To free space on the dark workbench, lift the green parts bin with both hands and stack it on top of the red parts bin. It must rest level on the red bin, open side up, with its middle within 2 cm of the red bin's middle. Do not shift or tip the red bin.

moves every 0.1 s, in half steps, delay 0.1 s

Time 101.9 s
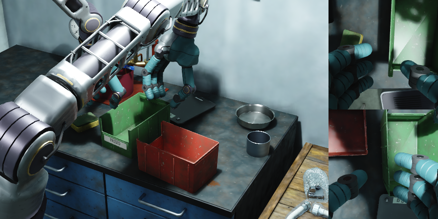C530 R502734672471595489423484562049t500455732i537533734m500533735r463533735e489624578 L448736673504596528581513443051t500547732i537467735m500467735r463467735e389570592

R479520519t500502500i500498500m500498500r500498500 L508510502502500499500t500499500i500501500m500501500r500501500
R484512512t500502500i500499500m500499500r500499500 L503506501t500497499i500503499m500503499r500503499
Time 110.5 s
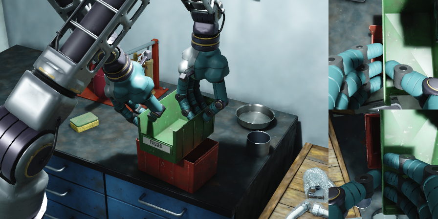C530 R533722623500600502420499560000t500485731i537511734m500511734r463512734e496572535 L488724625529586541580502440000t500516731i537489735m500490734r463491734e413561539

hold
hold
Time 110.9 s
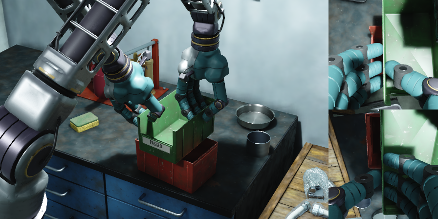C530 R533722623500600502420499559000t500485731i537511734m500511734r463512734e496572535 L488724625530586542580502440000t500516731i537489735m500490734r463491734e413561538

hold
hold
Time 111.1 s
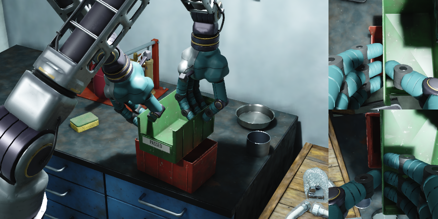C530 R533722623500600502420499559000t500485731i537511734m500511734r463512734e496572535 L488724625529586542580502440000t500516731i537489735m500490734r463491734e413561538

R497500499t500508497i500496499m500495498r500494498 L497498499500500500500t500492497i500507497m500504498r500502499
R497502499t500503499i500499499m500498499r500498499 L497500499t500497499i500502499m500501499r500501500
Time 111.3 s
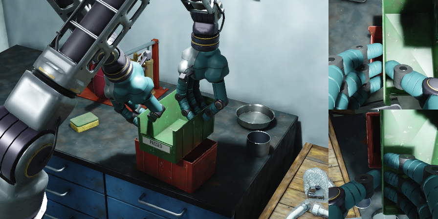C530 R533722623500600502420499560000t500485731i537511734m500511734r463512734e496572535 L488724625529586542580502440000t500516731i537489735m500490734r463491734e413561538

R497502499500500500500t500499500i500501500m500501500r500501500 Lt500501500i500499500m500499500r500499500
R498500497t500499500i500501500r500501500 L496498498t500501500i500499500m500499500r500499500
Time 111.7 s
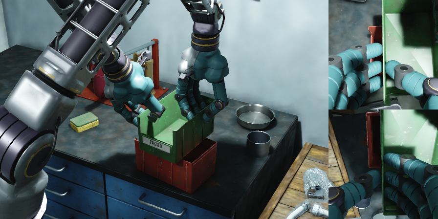C530 R533722623500600502420499559002t500483732i537512734m500513734r463513735e496573535 L488724625529586542580502440001t500518732i537487735m500488734r463489734e413561538

R499462498t500494500i500507500m500507500r500507500e492492498 L490454492t500506500i500493500m500493500r500492500
R497448499t500489500i500512500m500512500r500512500 L487440489t500511500i500488500m500487500r500487500
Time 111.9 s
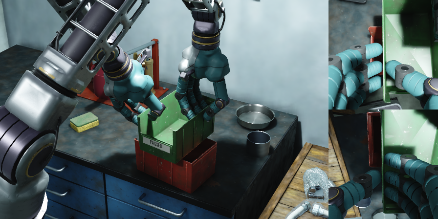C530 R533720623500600502420499559005t500482732i537514734m500515734r463515735e496572535 L488721624529586542580502440004t500519732i537486735m500487734r463487734e412560537

R502436499t500484500i500516500m500515500r500516500 L482422490t500516500i500484500m500483500r500483500e445460505
R508426498i500513500m500513500r500513500 L480412489i500487500m500486500r500486500
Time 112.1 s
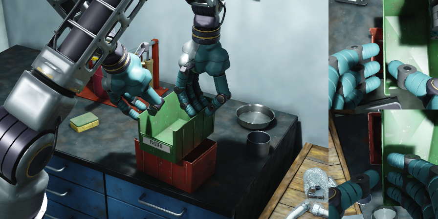C530 R534713623500600502420499559024t500473732i537524734m500525734r463525735e494569532 L486712623530586542580502440024t500528732i537475735m500476734r463476734e404554536

R512428497 L479410492t500507500
R512436497 L477422493
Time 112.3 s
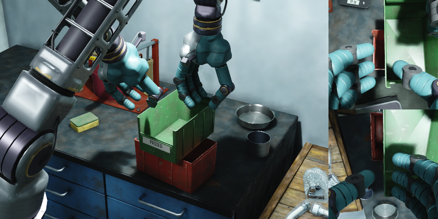C530 R535707623500600502420499559035t500467732i537530734m500530734r463531735e494567531 L485705622530586542580501440037t500534732i537469735m500469734r463470734e400551536

R511450498t500498500 L479436496
R511460498 L483450498
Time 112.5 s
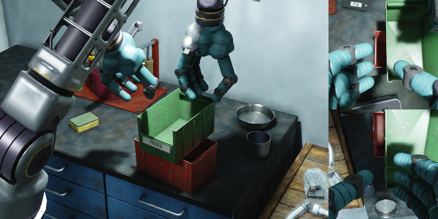C530 R536701622500600502420499559039t500465732i537532734m500532734r463533735e493566529 L483698621530586542580501440039t500535732i537468735m500468734r463468734e393547535

R506472499i500501500 L487464501
R503482498 L491476501r500499500
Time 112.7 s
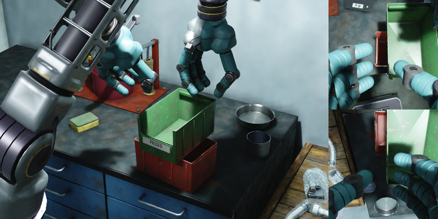C530 R538697622500600502420499559040t500465732i537532734m500532734r463533735e493565528 L481693621530586542580501440039t500535732i537468735m500468734r463468734e388544535

R499490498 L495488499
hold
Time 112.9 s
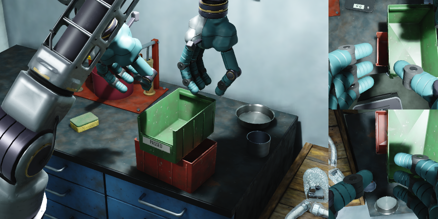C530 R538696622500600502420499559040t500465732i537533734m500532734r463533735e493565528 L481691621530586541580501440039t500535732i537468735m500468734r463468734e386543535

hold
hold
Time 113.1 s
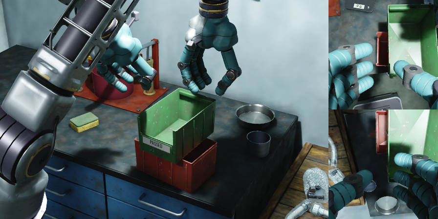C530 R538696622500600502420499560040t500465732i537533734m500532734r463533735e493565528 L481691621529586542580502440039t500535732i537468735m500468734r463467734e385543535

hold
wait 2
R495494499
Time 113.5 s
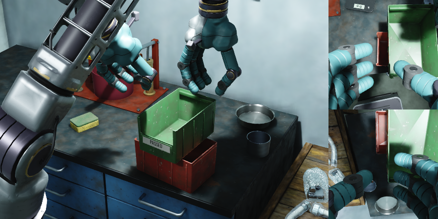C530 R538696622500600502420499560040t500465732i537533734m500532734r463533735e493565528 L481691621529586542580502440039t500535732i537468735m500468734r463467734e386543535

hold
hold
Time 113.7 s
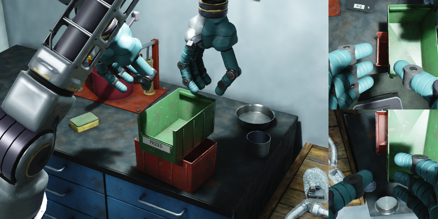C530 R538696622500600502420499560040t500465732i537533734m500532734r463533735e493565528 L481691621529586542580502440039t500535732i537468735m500468734r463467734e386543535

hold
hold
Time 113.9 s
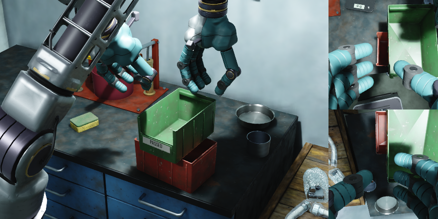C530 R538696622500600502420499560040t500465732i537533734m500532734r463533735e493565527 L481691621529586542580502440039t500535732i537468735m500468734r463467734e386543535

hold
hold
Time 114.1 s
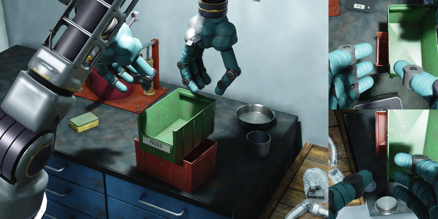C530 R538696622500600502420499560040t500465732i537533734m500532734r463533735e493565528 L481691621529586542580502440039t500535732i537468735m500468734r463467734e386543535

hold
hold
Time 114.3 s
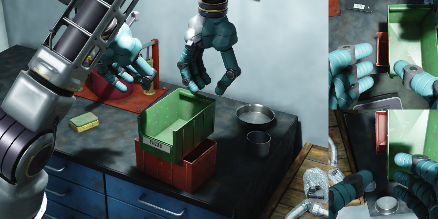C530 R538696622500600502420499560040t500465732i537533734m500532734r463533735e493565528 L481691621529586542580502440039t500535732i537468735m500468734r463467734e386543535

hold
hold
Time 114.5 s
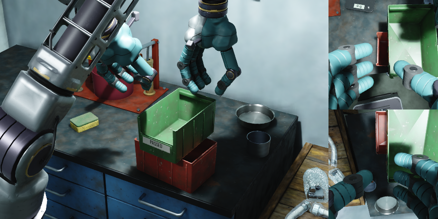C530 R538696622500600502420499560040t500465732i537533734m500532734r463533735e493565528 L481691621529586542580502440039t500535732i537468735m500468734r463467734e386543535

done
